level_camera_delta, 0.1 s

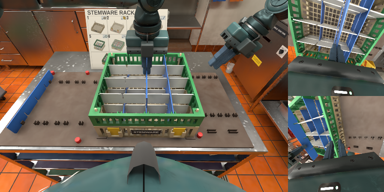R 245 290 411, -50 86 0, 86 50 -1, 15. L 9 287 373, 0 100 2, 100 0 -1, 2. Base. Head 0 48. Camera 504, 0 74 67, 100 0 0

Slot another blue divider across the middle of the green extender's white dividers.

R500500500 L500510500503500500498 B500500500 E500500
